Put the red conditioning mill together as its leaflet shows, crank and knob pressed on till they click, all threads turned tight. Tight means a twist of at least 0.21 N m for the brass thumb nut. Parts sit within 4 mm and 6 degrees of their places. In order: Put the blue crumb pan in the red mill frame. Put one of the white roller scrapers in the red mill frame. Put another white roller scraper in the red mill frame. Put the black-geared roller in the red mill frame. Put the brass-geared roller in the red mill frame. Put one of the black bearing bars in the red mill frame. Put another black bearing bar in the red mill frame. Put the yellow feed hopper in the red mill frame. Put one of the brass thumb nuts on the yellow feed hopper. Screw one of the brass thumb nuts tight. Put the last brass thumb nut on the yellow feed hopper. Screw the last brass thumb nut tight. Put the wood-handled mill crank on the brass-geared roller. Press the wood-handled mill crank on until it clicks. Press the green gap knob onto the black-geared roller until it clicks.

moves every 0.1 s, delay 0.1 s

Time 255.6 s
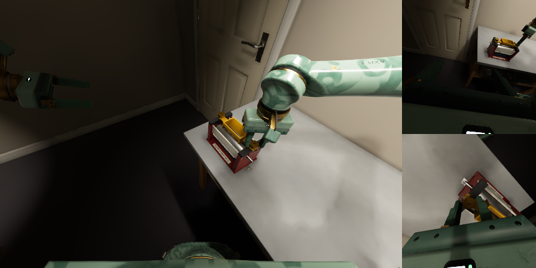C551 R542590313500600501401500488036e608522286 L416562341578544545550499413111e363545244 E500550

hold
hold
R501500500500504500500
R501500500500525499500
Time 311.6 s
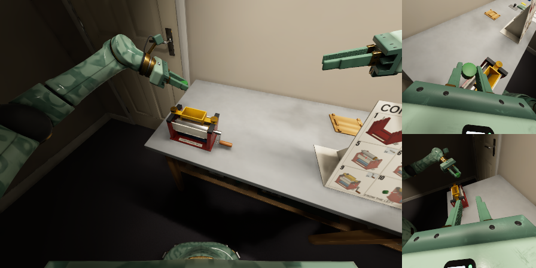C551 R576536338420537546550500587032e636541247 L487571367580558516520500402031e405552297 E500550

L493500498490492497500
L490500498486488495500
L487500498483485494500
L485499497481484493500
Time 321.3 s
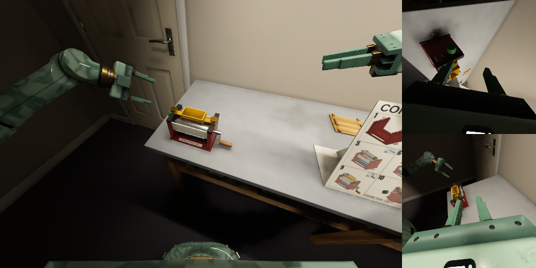C551 R576536338420537546550500587032e636541247 L455575363574558534525430567070e382554280 E500550

done
